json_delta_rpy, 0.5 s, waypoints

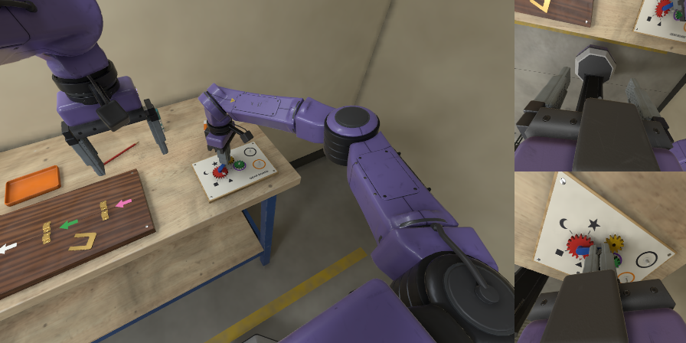R 636 -200 47, 1 0 -100, 68 -74 0, 7. L 478 14 312, 0 0 -100, 0 -100 0, 94. Camera 119 -37 612, 57 -31 -76, -48 -88 0

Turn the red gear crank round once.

{"right": {"position": {"x": -9.4, "y": -5.1, "z": -0.2}, "rotation": {"roll": -0.1, "pitch": 0.3, "yaw": 0.2}, "grip": 0.05}, "left": {"position": {"x": -0.4, "y": 0.4, "z": 0.2}, "rotation": {"roll": 0.0, "pitch": -0.1, "yaw": 0.0}}}
